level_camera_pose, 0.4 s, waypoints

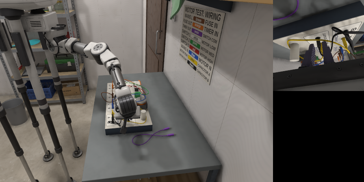R -48 550 692, -3 78 63, -100 0 -6, 20. Base. Camera 636, -1 50 87, 100 1 0
R488637423497578563400500494020 B500500500

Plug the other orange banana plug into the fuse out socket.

R488620417501578563400500501020
